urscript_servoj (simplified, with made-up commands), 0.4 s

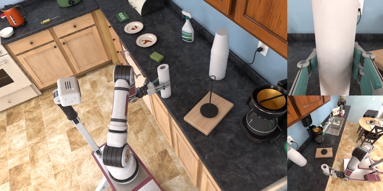R joints -42 52 9 114 -123 88 -15, 754 301 144, 98 -18 0, -18 -98 0, 54. Torso joints 484. Camera 179 -567 1282, 26 58 -77, 81 -57 -16
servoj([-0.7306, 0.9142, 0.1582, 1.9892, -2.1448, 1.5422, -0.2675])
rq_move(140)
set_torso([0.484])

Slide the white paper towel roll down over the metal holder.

servoj([-0.7282, 0.8425, 0.1611, 2.0112, -2.1334, 1.5138, -0.3069])
rq_move(145)
